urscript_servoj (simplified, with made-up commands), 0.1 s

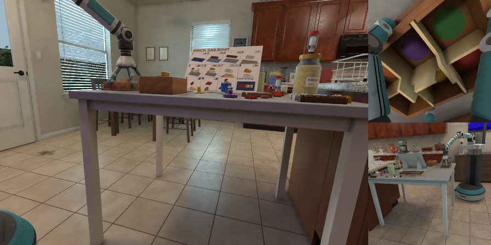R joints 3 71 51 0 58 57, 773 -31 870, 0 0 -100, 50 -87 0, 144, tips 0 -82 147, 108 -35 133, 47 64 147, -45 64 147, -107 -35 134. Torso joints 759. Base. Camera 286 -1011 888, 67 71 -21, 73 -68 3
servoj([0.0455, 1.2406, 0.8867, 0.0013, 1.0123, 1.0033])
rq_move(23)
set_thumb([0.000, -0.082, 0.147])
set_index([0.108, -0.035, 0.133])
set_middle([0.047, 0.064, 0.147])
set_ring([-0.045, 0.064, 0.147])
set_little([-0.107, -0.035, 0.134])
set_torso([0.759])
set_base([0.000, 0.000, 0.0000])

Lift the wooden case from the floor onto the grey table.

servoj([0.0454, 1.2412, 0.8867, -0.0008, 1.0118, 1.0049])
rq_move(47)
set_thumb([-0.001, -0.054, 0.150])
set_index([0.102, -0.033, 0.139])
set_middle([0.051, 0.041, 0.148])
set_ring([-0.049, 0.043, 0.148])
set_little([-0.102, -0.033, 0.138])
